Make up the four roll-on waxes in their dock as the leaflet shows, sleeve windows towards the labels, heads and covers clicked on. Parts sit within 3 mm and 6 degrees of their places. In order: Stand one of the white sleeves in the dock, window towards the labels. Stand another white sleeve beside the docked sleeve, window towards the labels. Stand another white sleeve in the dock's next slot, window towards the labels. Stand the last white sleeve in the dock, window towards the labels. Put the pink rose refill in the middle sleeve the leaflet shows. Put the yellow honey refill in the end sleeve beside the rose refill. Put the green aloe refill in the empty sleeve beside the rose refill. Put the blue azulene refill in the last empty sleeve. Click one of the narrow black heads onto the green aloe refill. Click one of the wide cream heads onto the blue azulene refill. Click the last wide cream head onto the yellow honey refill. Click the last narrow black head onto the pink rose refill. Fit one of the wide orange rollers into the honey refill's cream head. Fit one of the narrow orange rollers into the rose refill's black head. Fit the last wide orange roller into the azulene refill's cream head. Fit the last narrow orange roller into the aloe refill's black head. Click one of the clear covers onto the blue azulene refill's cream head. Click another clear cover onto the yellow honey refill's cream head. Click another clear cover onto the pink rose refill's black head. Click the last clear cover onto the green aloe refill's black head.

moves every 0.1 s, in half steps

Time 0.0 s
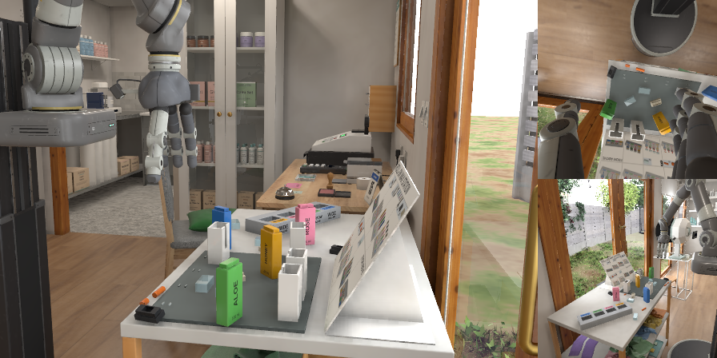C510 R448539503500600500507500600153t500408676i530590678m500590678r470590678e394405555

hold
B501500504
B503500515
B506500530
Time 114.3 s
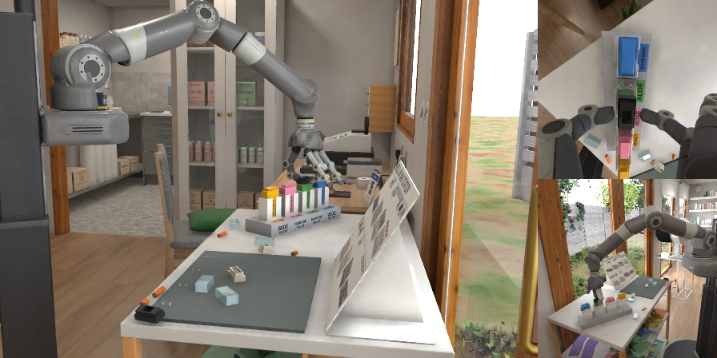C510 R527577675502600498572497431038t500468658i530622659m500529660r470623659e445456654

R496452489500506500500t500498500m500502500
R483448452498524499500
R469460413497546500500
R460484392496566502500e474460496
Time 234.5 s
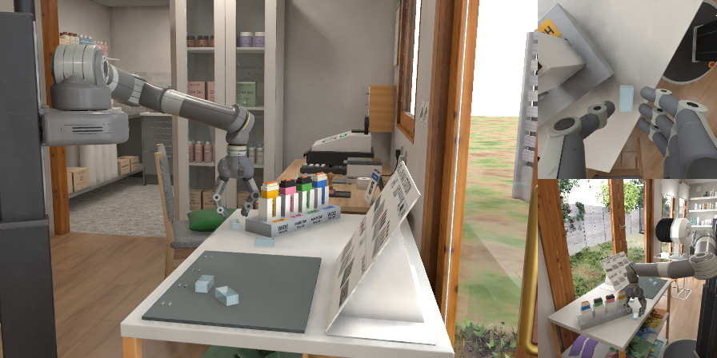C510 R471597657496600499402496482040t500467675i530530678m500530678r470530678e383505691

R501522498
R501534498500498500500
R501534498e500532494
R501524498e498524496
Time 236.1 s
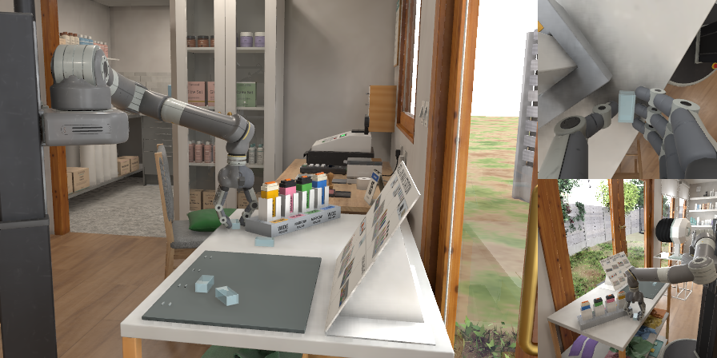C510 R471605657496600499402496481024t500474676i530521678m500521679r470520678e384511690

Rt500504499i500499500m500497499r500499500
Rt500513495i500495498m500493497r500495498
Rt500522492i500491497m500489497r500491497
Rt500523491i500489496m500488496r500489496
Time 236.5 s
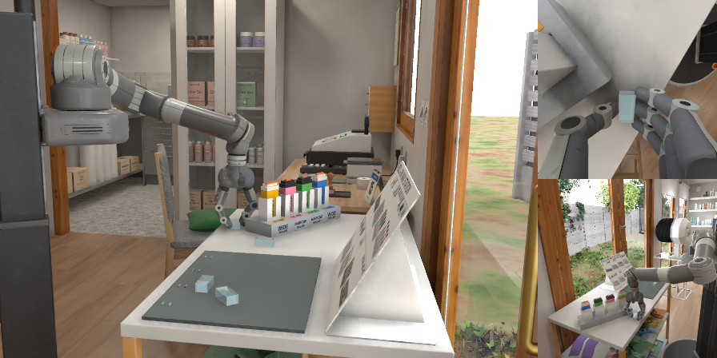C510 R471605657496600499402496481022t500476675i530520678m500520678r470519678e384511690

R498490499i500489496m500487496r500489496
R500470500i500488496r500488496
R500456500m500486496
R500454500
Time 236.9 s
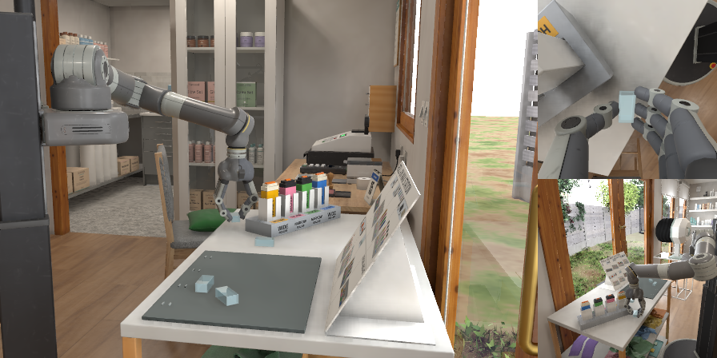C510 R471598656497600499402497481021t500476675i530520678m500520678r470519678e384507691

R500466500
R500484500
hold
hold
hold
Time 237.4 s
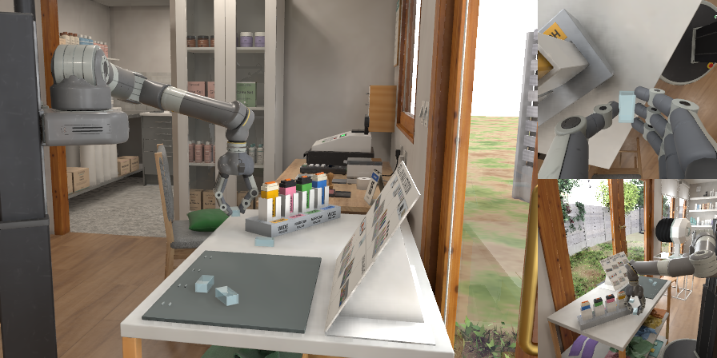C510 R471595656497600499402496481021t500476675i530520678m500520678r470519678e384503691

R504476501500494500500e502488501
R512450505500486500500e502466504
R530428515498464499500e513444503
R549418526497438497500e527430502
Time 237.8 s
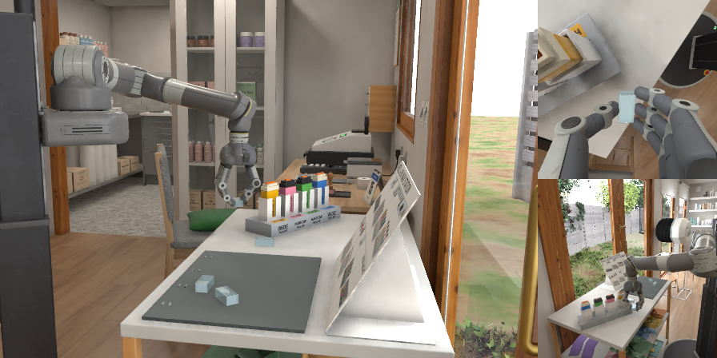C510 R474585658497600499405497468021t500476675i530520678m500520678r470519678e385496692

R565426535496424499500e541430495
R574440540496418499500e546442492
R581452540496416499500
R583458542493416499500
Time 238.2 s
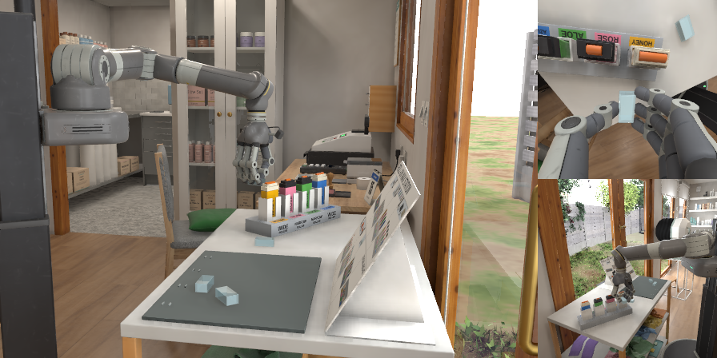C510 R490571666500600495442496419021t500476675i530520678m500520678r470519678e395482690

R586466544493416499500
R586470547493416502500
R587474546493418502500e565484476
R587478546493418502500e567492473
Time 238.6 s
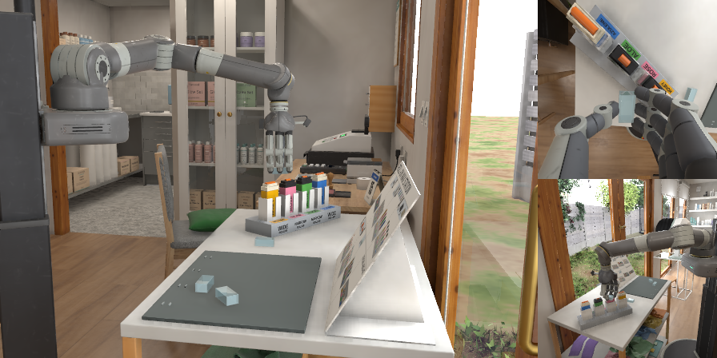C510 R509564676504599490502490401021t500476675i530520678m500520678r470519678e410476685

R587480546492416503500e573494467
R587482546492420503500e577500463
R577490539492436503500e572510462
R567498536495450503500e571522460
